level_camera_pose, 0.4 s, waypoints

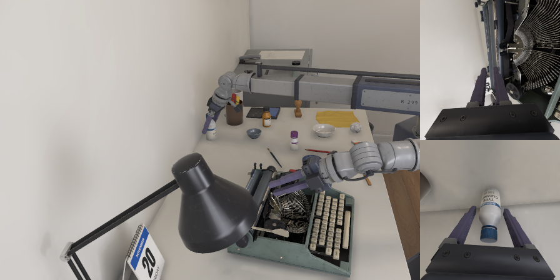R -59 673 1436, -39 90 21, -48 1 -88, 64. L 127 575 822, -82 49 30, 46 87 -17, 15. Camera 727, -4 45 89, 100 8 0
R485668609461590521452501412064 L532644455418549530546587483015

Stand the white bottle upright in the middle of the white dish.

R485668609462590521452501412036
